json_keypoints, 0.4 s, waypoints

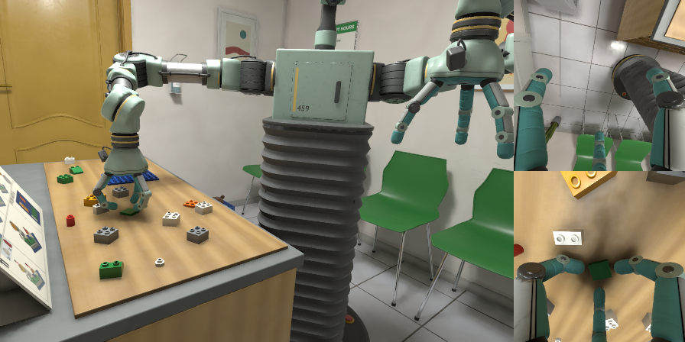R 418 -421 23, 0 0 -100, -67 75 0, 47, tips 0 -31 133, 27 16 133, -27 16 133. L 481 226 250, 0 0 -100, 0 -100 0, 142, tips 0 82 147, 71 -41 147, -71 -41 147. Base. Camera 1025 23 298, -95 -20 -23, -22 97 6
{"right": {"points": [417.9, -420.6, 143.2, 440.1, -445.6, 23.2, 395.6, -395.8, 23.2], "thumb": [0.0, -31.5, 133.0], "index": [27.1, 15.9, 133.0], "middle": [-27.2, 15.6, 132.6]}, "left": {"points": [481.4, 226.1, 369.6, 481.2, 145.1, 249.5, 481.2, 307.2, 249.6], "thumb": [0.0, 82.0, 146.6], "index": [71.1, -41.0, 146.5], "middle": [-71.1, -41.0, 146.5]}, "base": [0.0, 0.0, 0.000]}

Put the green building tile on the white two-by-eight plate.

{"right": {"points": [417.6, -420.2, 129.7, 440.0, -445.3, 9.7, 395.1, -395.2, 9.7], "thumb": [0.0, -31.5, 132.9], "index": [27.7, 15.9, 133.1], "middle": [-27.5, 15.4, 133.0]}, "left": {"points": [481.6, 226.2, 369.5, 481.3, 145.1, 249.5, 481.3, 307.2, 249.5]}, "base": [0.0, 0.1, 0.000]}
